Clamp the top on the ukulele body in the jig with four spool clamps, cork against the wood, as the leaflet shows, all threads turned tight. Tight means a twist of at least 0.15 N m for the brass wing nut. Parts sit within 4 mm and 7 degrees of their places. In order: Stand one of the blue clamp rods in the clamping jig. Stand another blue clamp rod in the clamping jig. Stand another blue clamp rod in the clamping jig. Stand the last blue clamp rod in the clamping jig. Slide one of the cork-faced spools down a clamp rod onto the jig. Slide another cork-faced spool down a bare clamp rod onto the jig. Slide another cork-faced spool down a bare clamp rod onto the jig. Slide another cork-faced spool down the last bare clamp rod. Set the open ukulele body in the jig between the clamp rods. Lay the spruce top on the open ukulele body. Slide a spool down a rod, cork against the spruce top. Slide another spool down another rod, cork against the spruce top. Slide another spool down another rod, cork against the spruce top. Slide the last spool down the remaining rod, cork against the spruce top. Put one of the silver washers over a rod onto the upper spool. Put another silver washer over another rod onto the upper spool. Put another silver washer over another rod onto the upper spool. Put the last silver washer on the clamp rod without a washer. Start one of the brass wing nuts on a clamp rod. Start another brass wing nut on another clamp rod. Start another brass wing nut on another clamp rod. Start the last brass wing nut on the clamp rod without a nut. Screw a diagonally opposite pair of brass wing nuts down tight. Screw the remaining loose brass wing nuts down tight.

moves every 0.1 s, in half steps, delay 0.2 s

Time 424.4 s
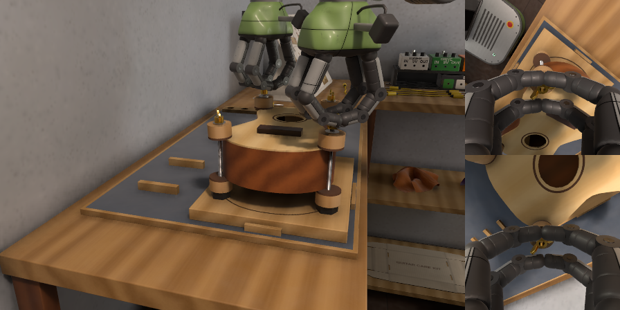C520 R515535432500600500431500428000t518493630i518506630m482508630r482495629e590487445 L533536376500600500407500464000t518507630i518496629m482494631r482506631e604495357

R502488499501382502500 L502488499500382500500e500486500
R502494499500382500500e500488500 L502494499500382500500e496498501
R502498499502382499500e498500501 L502498499500382500500e498502501
R501498502502382499500m500498499e498506499 L502498501500382500500e500498500
R502500499500382500500 L502498501500382500500t500498499i500503499m500506497r500494497e498498501
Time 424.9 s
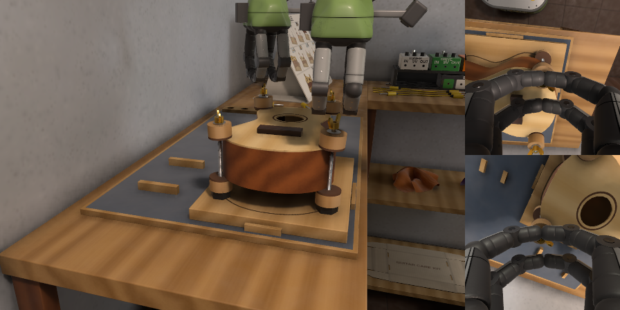C520 R516532432500600499530500404000t518493630i518506630m482508630r482495630e591482445 L533533376500600500486500401000t518507630i518496629m482494631r482506631e605490356

R502498499500382500500e500492500 L502500501500382500500t501500500i500501500m500504498r500496498e498500501
R504498501501382502500e500498500 L502500499500382500500e498502501
R504500501501382502500e502506501 L502500499500382500500t500500499m500504497r500497497e498500501
R502498501500382500500e502506499 L502498501500382500500m500503497e498500501
R502498499500380500500e496506501 L502498501500382500500e500502500
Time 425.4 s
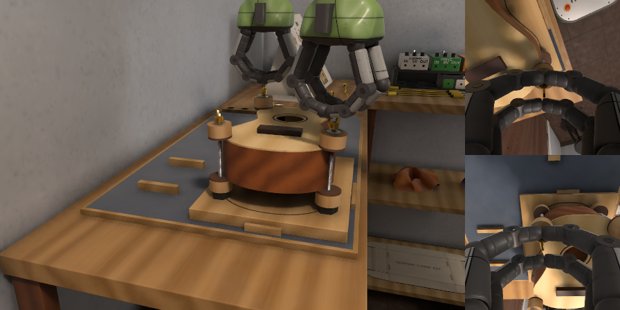C520 R516532432500600500598500480000t518493630i518506630m482508630r482495630e591482445 L533533376500600500580500441000t519508630i518495630m482494631r482506631e605489356

R500498500500382500500e498506501 L502498499500382500500m500503498e500498500
R502502499500388500500 L502500499500388500500t500498499r500497498e500500500
R502514501500428500500 L502514501500428500500
R502524501501480502500 L502524501501480502500
R502520501501544502500 L502520499501544502500m500503498
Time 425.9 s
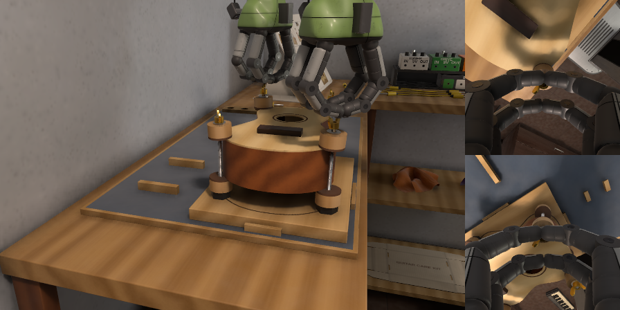C520 R516533431500600500565500576000t518493630i518506630m482508630r482495630e591482445 L533534377500600500592500540000t518508630i518495630m482494630r482506630e605490356

R502506499498592501500 L502506499500592500500
R502500499498614501500 L502500501500614500500
R502500501500618500500 L502498501500618500500t500496498i500505496m500506496r500493496
R502498499500618500500 L502498501500618500500t500494497i500509494m500510494r500489494
R502498499500618500500 L502500499500618500500m500511494
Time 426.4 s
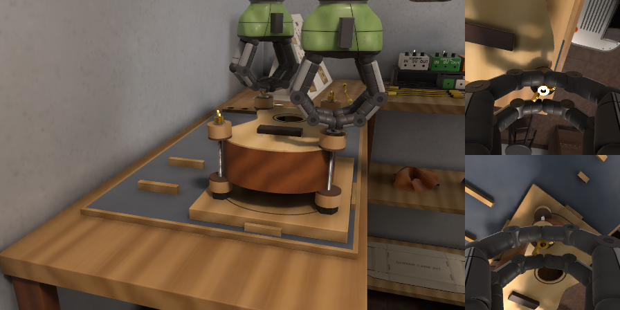C520 R516536432499600500598501522000t518493630i518506629m482508630r482495630e591486445 L533537377500600500598500478000t518508630i518495630m482494630r482506630e605494356

R502500499500620500500 L502500499500618500500t500494497r500489494e498506501
R502500499499618498500 L502498499500618500500e500496500
R504500499498618499500e494508500 L502500501500618500500e500496500
R502498501500618500500e500498500 L502500499500618500500m500512494e500500500
R502498501500618500500 L502498499500620500500i500509495r500488494
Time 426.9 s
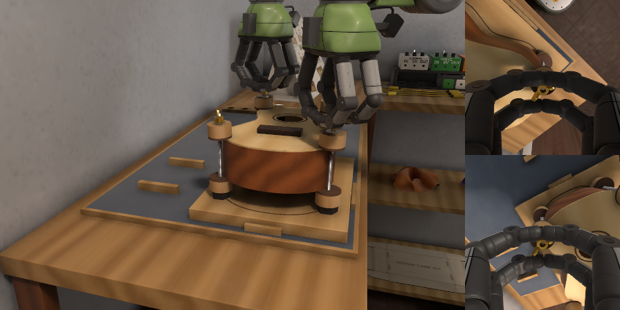C520 R516536432500600500566500425000t518493630i518506629m482508630r482495630e590491445 L533537377500600500528500404000t518506630i518495629m482494630r482506630e604496357

R502500499500618500500 L502500499500618500500e498502501
R502500499500620500500e496510499 L502500501501618502500m500512493r500488493e500496500
R502500499500618500500e498500501 L502500501501618502500e502496499
R502498501500618500500e500496500 L502498499498618501500e500500500
R502498501498610501500e502484501 L502500501498612501500
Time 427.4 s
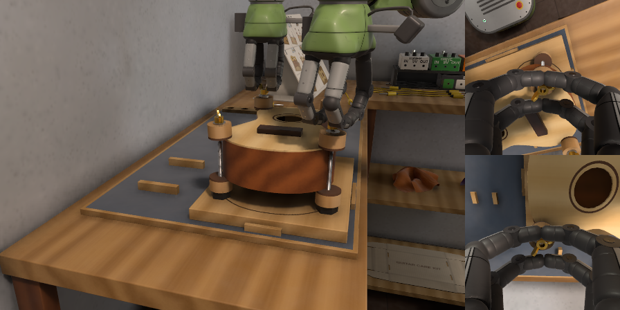C520 R516536432500600500465500406000t518493630i518506629m482508630r482495630e589493445 L533537377500600501429500430000t518506630i518495629m482494631r482506631e604496357

R502500501498570501500 L502500501500572500500
R502500501500528500500
L502500501500504500500i500507496m500511494r500489494
Lt500497499i500504498m500508496r500493496
Lt500498499m500507496
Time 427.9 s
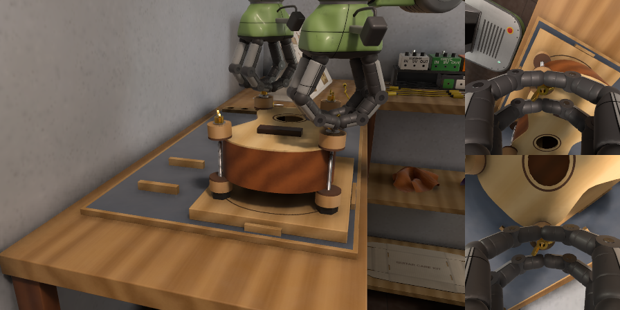C520 R516536432500600500416500446000t518493630i518506630m482508630r482495630e590491445 L533537377500600500401500486000t518506630i518495629m482494631r482506631e604497357

Li500504498
R504496499500474500500 L500494500500474500500
R504488499500428500500 L500488500500430500500
R502482499501394502500i500499499 L502482499501396502500
R502480501501384502500 L504482499500384500500t500496498i500506497m500508495r500492495
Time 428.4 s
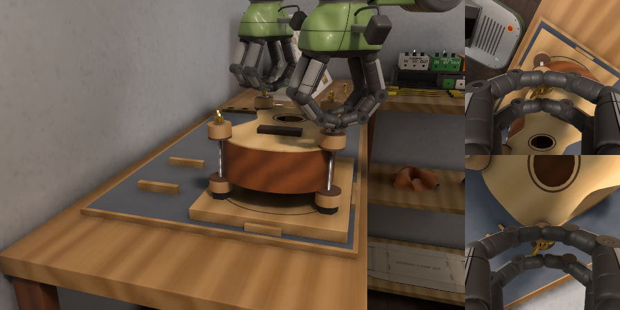C520 R516536431500600500424500435000t518493630i518506630m482508630r482495630e590491445 L533536377500600500404500473000t518507630i518495630m482494631r482506631e604496357

R504486501500382500500e502488499 L502486501500382500500m500509495r500491495e502474499
R502492501500382500500e498498501 L502492501500382500500t500495497i500508496m500510494r500490494e500486500
R500498500500382500500e498504501 L502496501500380500500t500495497i500508495m500511493r500489493e500496500
R500498500500382500500e498504499 L500498500500382500500t500494496i500509494m500512492r500488492e500500500
R502498499500382500500e498504499 L500500500500382500500t500496497i500507496m500510494r500490494e498502501
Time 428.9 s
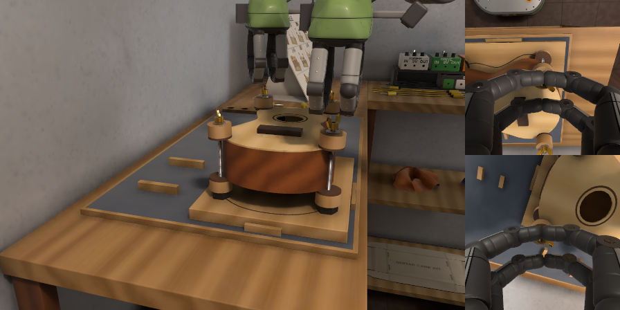C520 R516533432500600500520500402000t518493630i518506629m482508630r482495630e590487445 L533533377500600500476500403000t518507630i518495630m482494631r482506631e605489356

R502498501501382502500e498504501 L502500499500382500500t500500499i500501499m500504497r500496497e500500500
R502498501501382502500e500504500 L504498501500382500500e500500500
R502498501501382502500e500504500 L504498501500382500500e500498500
R502498499502382499500i500498499e498504501 L502498501500382500500i500501499m500504498r500497498e500498500
R502500499502382499500 L502500499500382500500m500503498e498502501
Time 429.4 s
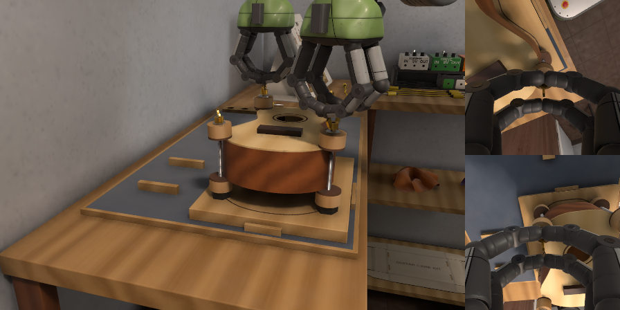C520 R516533432500600499595500470000t518493630i518506629m482508630r482495630e590488445 L533533377500600500574500432000t518508630i518495630m482494631r482506631e605489356

R502500499500382500500e500494500 L502500499500382500500e498504501
R502500501500380500500 L502498499500382500500
R502506501501406502500 L502506501500408500500i500502499
R504518501501452502500 L502520501501452502500r500497498
R504524501500514500500 L502524501501512502500m500503498
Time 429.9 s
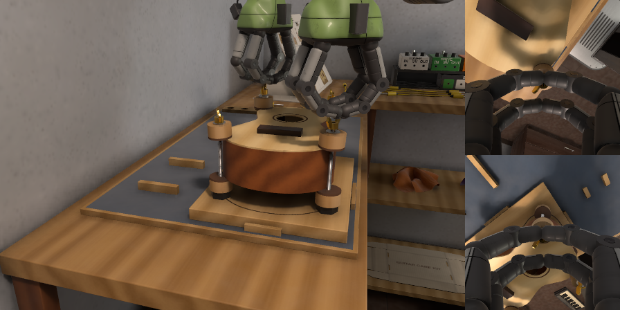C520 R516533432500600500572500569000t518493630i518506629m482508630r482495630e590487445 L533533376500600500595500531000t518508630i518494630m482494631r482506631e605489356

R502514499498572501500 L502512499500570500500
R500502500498606501500 L502502499500606500500
R502498499500616500500e498508501 L502500501500618500500e494528502
R504498499500618500500 L502498501500618500500t500496498i500506497m500506496r500494496
R504500501500620500500 L502498499500618500500t500494497i500509495m500510494r500489494
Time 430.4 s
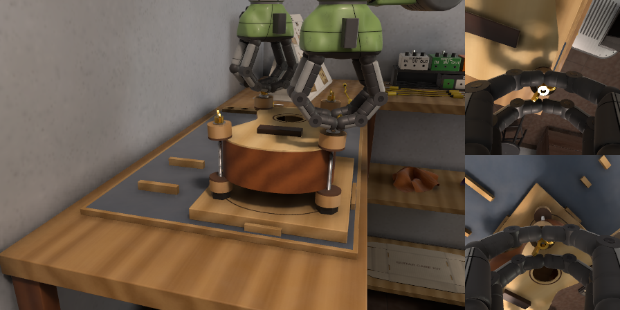C520 R516536432500600499595500532000t518493630i518506629m482508630r482495630e590490445 L533537377500600500599500489000t518508630i518494630m482494630r482506631e605491356

R502498499500618500500i500498500 L502498499500618500500m500511494r500489494
R502500499500618500500e496506499 L502500499500618500500t500494497i500509495r500489494e496508501
R502500499500618500500e500498500 L502500501500618500500e498500501
R502500501498618501500 L502500499500618500500e500498500
R502500501498618501500 L502500499500620500500m500512494
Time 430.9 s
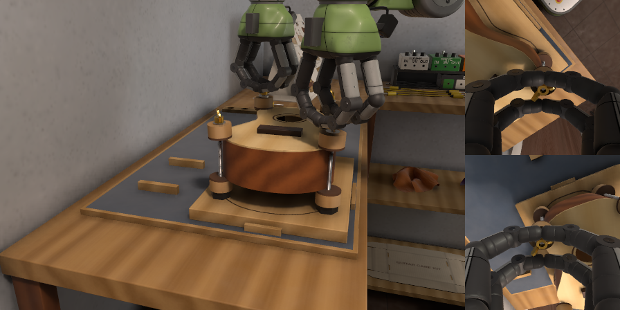C520 R516536432499600500573501432000t518493630i518506630m482508630r482495630e589493445 L533537377500600500538500407000t518507630i518496629m482494630r482506630e604496357

R502500501499618498500e496510501 L502498501500618500500e498502501
R502498499499618498500e496496499 L501498502500618500500r500488494e500496500
R502500499500618500500e500494500 L501500502500618500500m500512493r500488493e502496499
R502500499500618500500 L502500499501618502500e502500499
R502500501498618501500 L502500499501618502500
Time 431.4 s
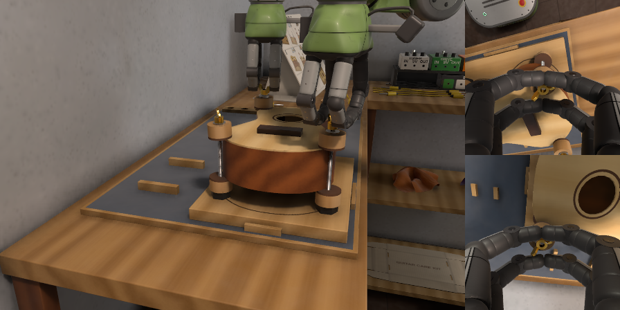C520 R516536432500600500475500403000t518493630i518506630m482508630r482495630e589495445 L533537377501600500436501423000t518506630i518495629m482495631r482506631e604496357

R502496501498568501500 L502496501500566500500e500496500
R502488499500476500500 L502488501498476501500
R502482499500408500500 L502482501500408500500i500507496m500510494r500489494
R504482501501384502500 L504482499500384500500t500496498r500490495
R502482501501382502500e502490501 L502484499500382500500t500495498r500489494e500478500
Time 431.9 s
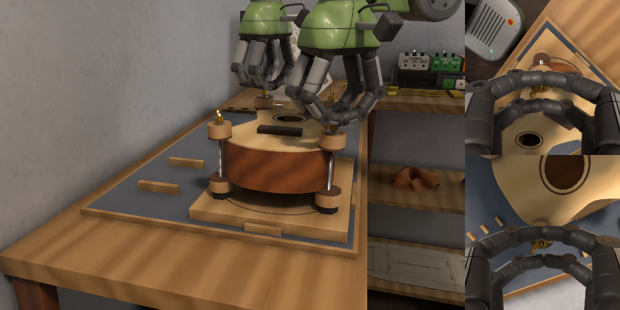C520 R516535431500600500438500421000t518493630i518506630m482508630r482495630e588495445 L533535377500600500411500455000t518506630i518495630m482495631r482506631e604494357

R502492501500380500500e498500499 L502492501500382500500t500494497i500509495m500512493r500488493e500492500
R500496500500380500500e492502500 L501498502500382500500t500494496r500488492e500498500
R500498500500382500500e494500500 L500498500500382500500e500498500
R502500499502382501500 L502500499500382500500e500500500
R504500501501382502500e506494498 L504500499500382500500t500498499i500504498m500506496r500493496e500502500
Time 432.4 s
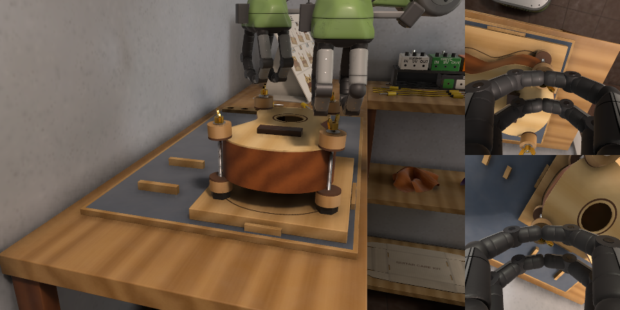C520 R516533431500600499540499408000t518493630i518506630m482508630r482495630e588493445 L533533377500600500497500400000t518506630i518495630m482495631r482506631e605489356

R504498501501382502500e502500501 L504498501500382500500t500500499i500501499m500504497r500496497e498502501
R502498501500382500500e500506500 L502498501500382500500e498500501
R500498500500382500500e496504499 L502498501500382500500m500504498e500498500
R500498500500382500500e496504499 L502500499500382500500t500499499r500496498e500500500
R502500501501382502500 L502500499500380500500m500503498r500497498e500504500
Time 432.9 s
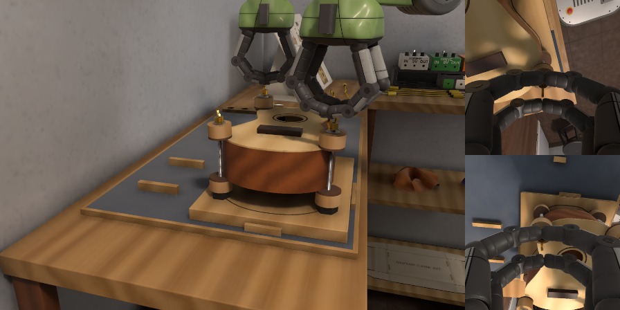C520 R516533431500600499600500491000t518493630i518506630m482508630r482495630e589492445 L533533377500600500586500449000t518508630i518495630m482494631r482506631e605489356

R504498501501382502500 L502498501500382500500
R504506501501406502500 L502504501501408502500
R504520501500452500500 L502520501501452502500
R502524501500514500500 L502524499500512500500m500503498
R500512500500572500500i500499499 L502514499500570500500r500497498
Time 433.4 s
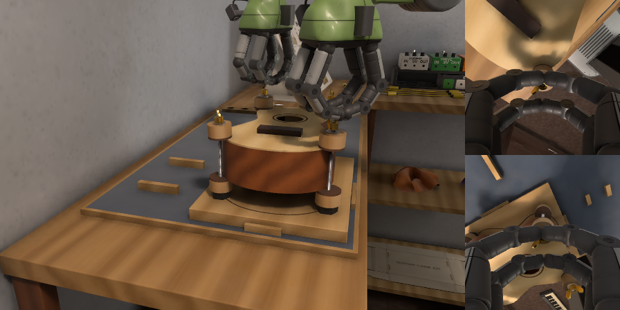C520 R516534432500600500565500576000t518493630i518506630m482508630r482495630e589491445 L533534377500600500592500540000t518508630i518495630m482494631r482506631e606488356

R500502500500606500500 L500502500500606500500
R502500499500616500500e498506499 L502498501500618500500t500498499i500503498m500505497r500495497e492528502
R502500499500618500500 L502498501500618500500t500495498i500507496m500509495r500491495
R504500499500618500500 L502498499500618500500t500494496i500509494m500511493r500489493
R502498499500620500500 L502498499500620500500i500509495
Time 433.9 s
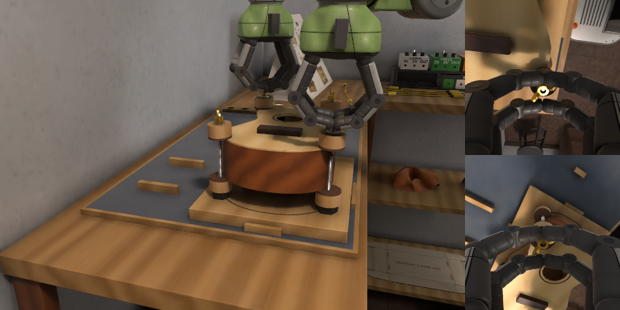C520 R516536432500600500599500512000t518493630i518506629m482508630r482495630e589494445 L533537377500600500595500468000t518507630i518495630m482494630r482506630e605493356

R502500499500618500500 L502500499500618500500t500494497r500489494e498506501
R502500499500618500500e496508499 L502500501500618500500m500511494e500498500
R502498499498618501500e498498501 L502500499500618500500r500488494e500498500
R502498501498618501500 L502498499500618500500i500509495m500512494
R502498501500618500500 L502500501500618500500r500488493e498502501
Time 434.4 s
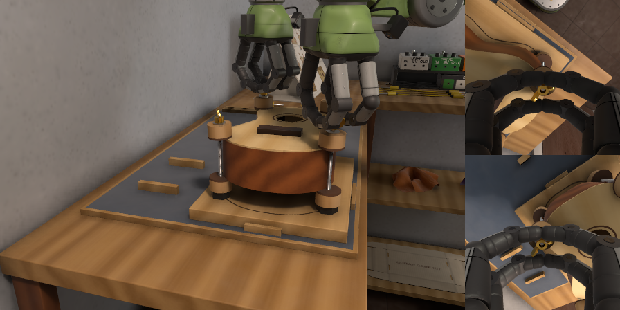C520 R516537431500600500557500418000t518493630i518506629m482508630r482495630e588497445 L533537377500600500517500401000t518506630i518495629m482494630r482506631e604496357

R502500501500618500500e496506499 L502500501500618500500m500512493e500498500
R502500499500618500500e500498500 L502500501500618500500e502498499
R502500499498618501500 L502498499501618502500
R502500501498618501500 L502500499501618502500e500504500
R502500501500594500500i500498499 L501500502500594500500
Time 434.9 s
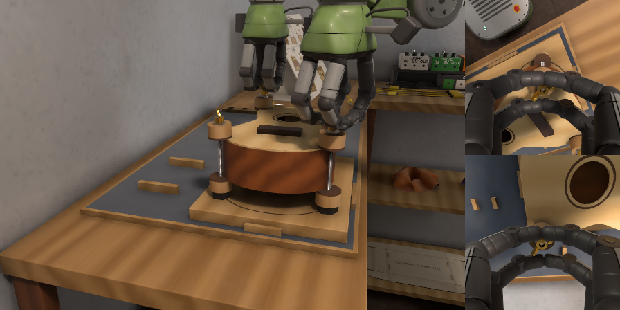C520 R516537431500600500455500411000t518493630i518506629m482508630r482495630e588498444 L533537377500600500421500438000t518506630i518495629m482494631r482506631e604496357

R502498501499548498500 L502500501498548501500
R502498499 Lt500495497i500508496m500511494r500489494
Re515458502 Lt500497499i500505498m500508496r500492496
Re515462502 Lt500498499i500504499m500506497r500493497
Re516460504 Li500504498
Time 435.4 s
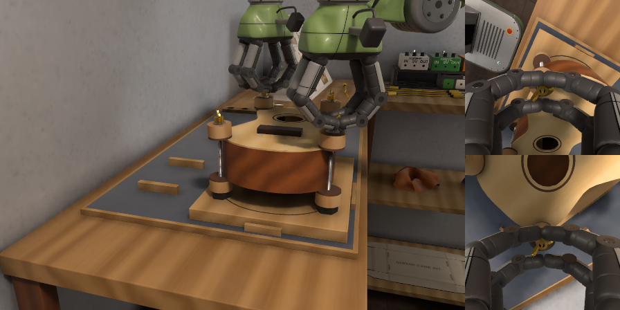C520 R516536432500600500416500446000t518493630i518506629m482508630r482495630e587500444 L533537376500600500401500487000t518507630i518495630m482494631r482506631e604497357

Re516460504
Re516460504 Lr500493496
Re516460504
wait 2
R504492501501452502500 L500490500502452499500
R504484501501404502500 L500484500502404499500
R502480501501384502500 L502482499500384500500m500507496
R502482501502382499500 L504482501500384500500t500496498i500506497m500508495r500492495
R502488501502382499500 L502488501500382500500t500496497i500507496m500509494r500491494e500482500
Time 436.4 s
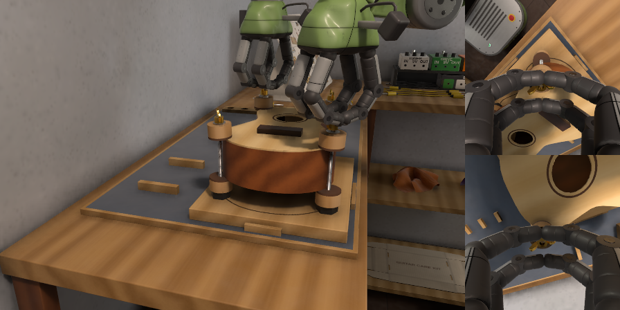C520 R516535431499600500447499415000t518493630i518506629m482508630r482495630e588498445 L533535376500600501416500446000t518507630i518495630m482494631r482506632e604494357

R502496499500382500500e502486499 L502494501500382500500t500495497m500510494r500490494e498498501
R500500500500382500500e500500500 L502498501500382500500t500494496i500508495m500511493r500489493e496504501
R502500501500382500500e498506499 L502500499500382500500i500509494m500512492r500488492e498504501
R502498501500382500500e498506501 L502498499500382500500t500496497i500507496m500510494r500490494e498498501
R502498501501382502500e498504499 L502498499500382500500t500500499i500501499m500504497r500496497e498496501
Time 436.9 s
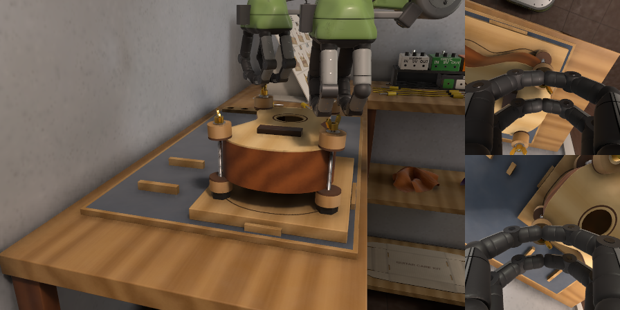C520 R516533432500600500549500413000t518493630i518506629m482508630r482495630e588494445 L533533377500600500507500400000t518506630i518495630m482494631r482506631e605490356

R502498499501382502500 L502500501500382500500e498500501
R502498499500380500500e502492499 L502500501500380500500e498504501
R502498499500380500500i500497499e498498501 L502498501500380500500m500503498r500496498e498500501
R502500501500382500500e498506501 L502500499500382500500r500497498e500500500
R502498501501382502500e498504501 L502498499500382500500e500500500
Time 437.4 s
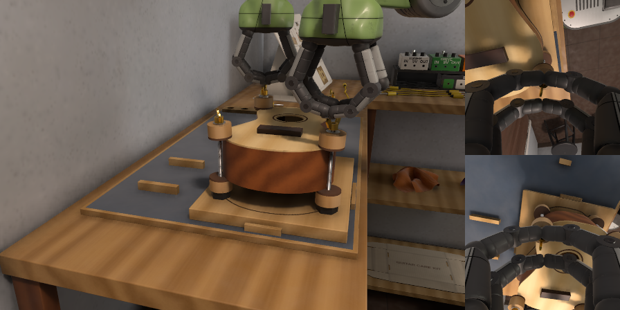C520 R516533431500600500600500503000t518493630i518506629m482508630r482495630e588493445 L533533377500600500591500459000t518508630i518495630m482494631r482506631e605490356

R502502501501390502500 L502500501500388500500e500504500
R502512499501430502500 L502512501500430500500
R504524501500480500500i500498499 L502524499501480502500m500503498
R504520501500542500500 L502520499501544502500r500497498
R502506499500592500500 L502506501500592500500
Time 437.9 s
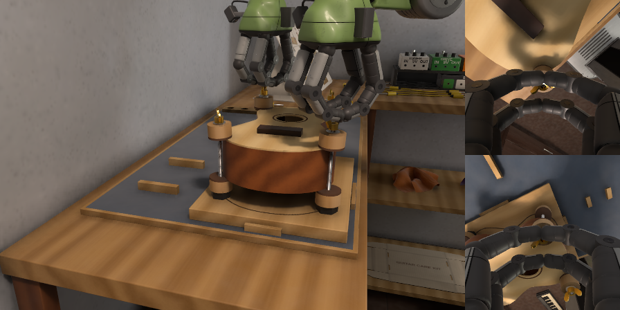C520 R516535432499600500565500576000t518493630i518506630m482508630r482495630e589494445 L533535377500600500591500541000t518508630i518495630m482494631r482506631e605491356

R500498500500614500500 L502500501500614500500
R502498499500618500500 L502500501500618500500t500498499i500503498m500505497r500495497
R502498499500618500500 L502500499500618500500t500495498i500507496m500509495r500491495
R504500501500618500500 L502500499500618500500t500494496i500509494m500511493r500489493e496506501
R502500501498618501500 L502500499500618500500i500509495m500511494
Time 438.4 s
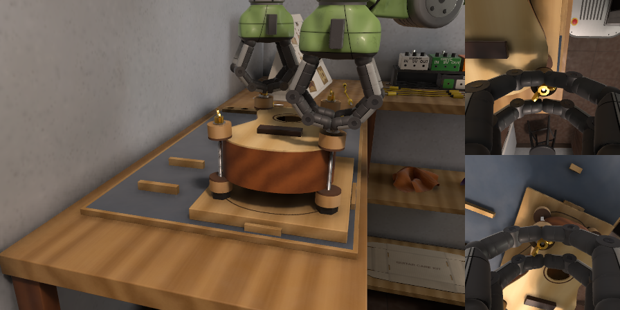C520 R516537432500600500600500501000t518493630i518506630m482508630r482495630e588497445 L533537377500600500591500458000t518508630i518495630m482494630r482506630e604495357

R502500499498620501500 L502498499500618500500t500494497e498500501
R502498499500620500500e496508499 L502498499500618500500r500489494e498498501
R502498499500618500500e498498499 L502500501500618500500m500511494e500498500
R502498499500618500500e500494500 L502500501500620500500i500509495r500488494e500500500
R502500501500618500500 L502500501501618502500e500498500
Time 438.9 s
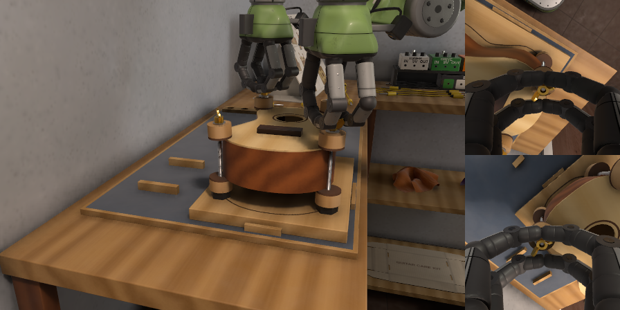C520 R516537432499600500548500412000t518493630i518506629m482508630r482495630e587501444 L533537376500600500507500400000t518506630i518495629m482495630r482506630e604497357

R502500501498618501500 L502498499501618502500
R502500499498618501500 L502500499500618500500m500512494r500488493e498502501
R502500499498618501500e498500501 L501500502498620501500e498498501
R502498501500602500500i500499499 L502498501500604500500e500494500
R504492501500522500500 L502492501500524500500
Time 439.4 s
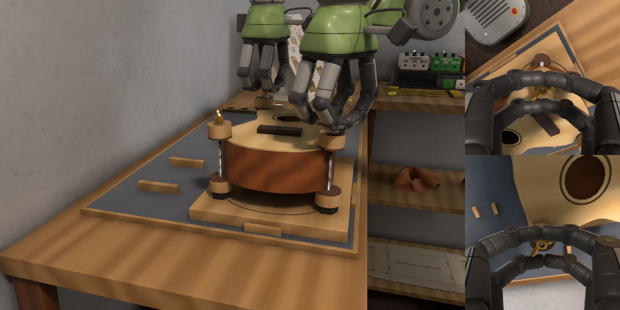C520 R516537432499600500446500416000t518493630i518506629m482508630r482495630e587503444 L533537376500600501415501447000t518506630i518495629m482495631r482505631e604497357

R502484501500438500500 L502486501500436500500
R502480501500392500500 L502480501498390501500
R502482501500382500500e500482500 L504482499498382501500e504472499
R504488499500382500500e498490501 L502488499500382500500e502488499
R502494499500380500500e496496501 L502496501500382500500e500498500
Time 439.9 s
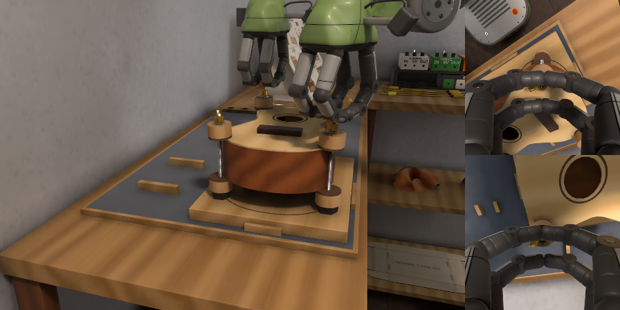C520 R516534432500600500466500406000t518493630i518506629m482508630r482495630e587499444 L533534377500600500429500429000t518506630i518495629m482495631r482505631e605492356

R502500499500382500500 L501500502500382500500e500502500
R501500502501382502500e502496501 L502500499500382500500e500502500
R502498501501382502500i500498499e502502501 L502498499500380500500m500511493r500489493e500500500
R504498501502382501500e500506500 L502498501500382500500t500499499i500503499m500505497r500495497e500500500
R502498499502382499500e499504498 L502498501500382500500t500500499i500501500m500503498r500497498e498500501
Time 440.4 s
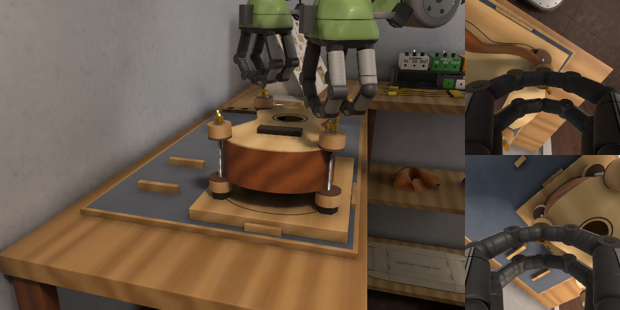C520 R516533432500600499567500426000t518493630i518506629m482508630r482495630e587497444 L533533376500600500529500404000t518506630i518495629m482495631r482505631e605490356

R502498501500382500500e494500500 L502498499500382500500i500500499e500502500
R502498499500380500500e498502501 L502500499500382500500m500503498e500498500
R502498499500380500500e502502499 L502498501500382500500t500499499r500497497e500498500
R502500501500382500500 L502498501500382500500e500500500
R502502501501390502500 L502500501500390500500m500503498
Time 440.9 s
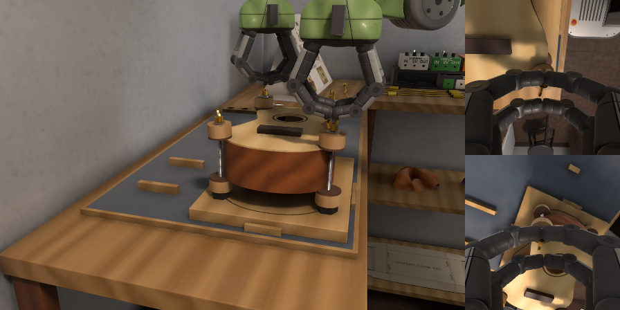C520 R516533431500600500597500524000t518493630i518506629m482508630r482495630e587498444 L533533377500600500598500480000t518508630i518494630m482494631r482506631e605490356

R502512501501430502500 L502514499500430500500m500502498r500497498
R504524501500482500500 L504526499500480500500i500502499
R502518499500544500500 L502520501501542502500
R500506500500592500500i500497499 L501506502501592502500
R502500499500614500500 L501498502500616500500
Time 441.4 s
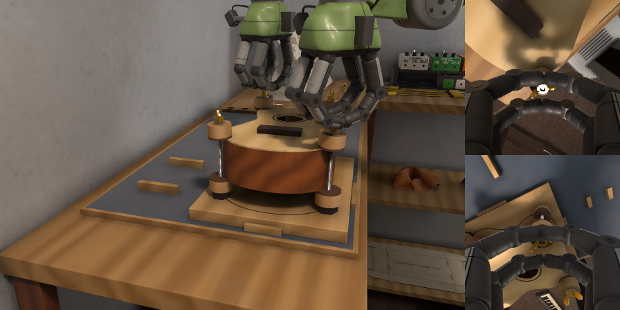C520 R516536432500600500568500573000t518493630i518506629m482508630r482495630e588498445 L533537376501600500593499537000t518508630i518494629m482494630r482507630e605490356

R504500501500618500500e498508499 L502498499500618500500t500496498i500506497m500506496r500493496e492526502
R502500501500618500500 L502498499500618500500t500494497i500509495m500510494r500489494
R502500499498618501500 L502498499500618500500t500494497i500509495m500511494
R502498499500620500500 L502498501500618500500r500489494e498506501
R502498499500618500500 L502500499501618502500t500494497e500498500
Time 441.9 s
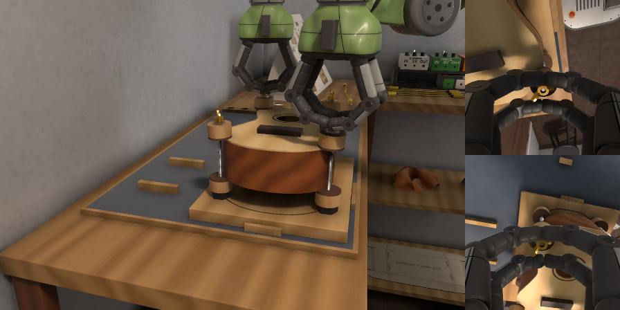C520 R516537432500600500598500479000t518493630i518506629m482508630r482495630e587501444 L533537376500600500580500439000t518507629i518495629m482494630r482505630e604496357

R502500499500618500500i500498499 L502500499500618500500
R502500501500618500500 L502500499498618501500m500511494e498502501
R502498501500618500500 L502500501500618500500i500509495r500489494
R502498501498618501500 L502500501500618500500m500512494r500488494e500498500
R502500499498618501500 L502500501500618500500e502496499
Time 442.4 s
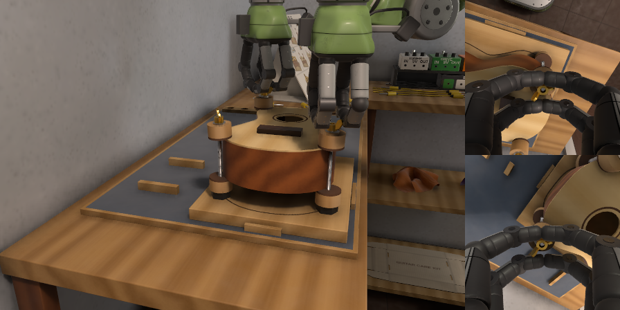C520 R516537432500600500528500404000t518493630i518506629m482508630r482495630e586502444 L533537376500600500485500401000t518506630i518495629m482495630r482505630e604497357

R502500499500618500500 L502500501500618500500e500496500
R502498501500618500500i500499499 L502500501501620502500r500488493
R502498501500610500500 L500500500501610502500e500504500
R502500501500572500500 L501500502500570500500
R502498499 L502498501500528500500
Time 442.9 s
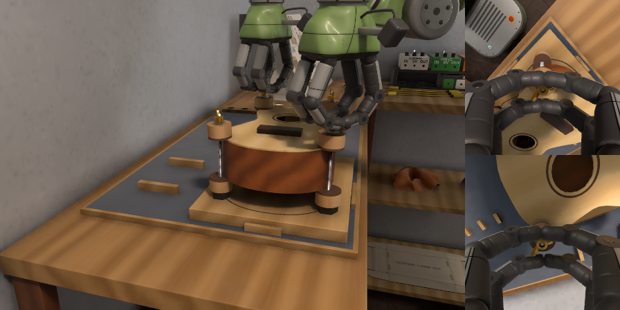C520 R516537432500600500430500429000t518493630i518506629m482508630r482495630e586502444 L533537376500600500406500466000t518506630i518495629m482495631r482505631e604497357

Re513472503 Lt500495497i500508496m500510494r500490494
Re513472503 Li500509495m500511493r500489493
Re513474503 Lt500497498i500506497m500508496r500492495
Re513472503 Lt500498499i500504499m500506497r500494497
Re513472503
Li500504498
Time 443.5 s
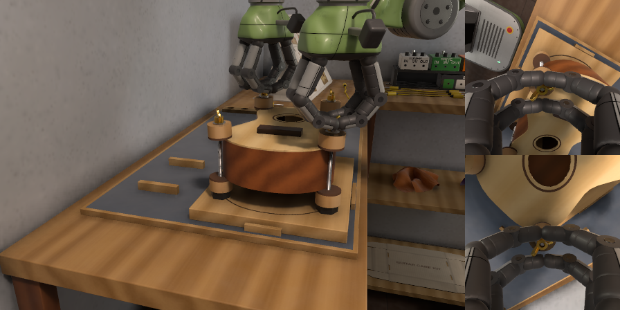C520 R516537432500600500416500445000t518493630i518506629m482508630r482495630e586502444 L533537376500600501401500487000t518506630i518495629m482495631r482506631e604497357

hold
R502498501498494501500 L502498501500492500500
R502492501498454501500 L502492501498452501500
R502486501501410502500 L502486501498408501500r500493496
R502480501501386502500 L502482501500386500500t500496498i500506497m500508496r500492495
R504480499500382500500i500498499 L504482499500382500500i500507496m500509495r500491494
